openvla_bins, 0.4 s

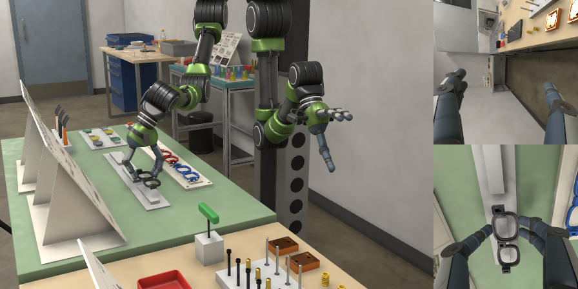R -214 85 1408, 2 96 29, 90 -14 41, 40, tips 0 -30 145, 12 28 146, -12 28 146. L 293 -5 1155, 25 57 -79, -6 82 57, 126, tips 0 75 145, 12 -74 147, -12 -74 147. Base. Camera 1429, -2 -95 -30

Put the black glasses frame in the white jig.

120 96 194 128 128 128 52 128 128 128 128 128 128 128 128 128 128 128 128 128 128 128 255 128 128 128 128 128 128 128 128 128 128 128 128
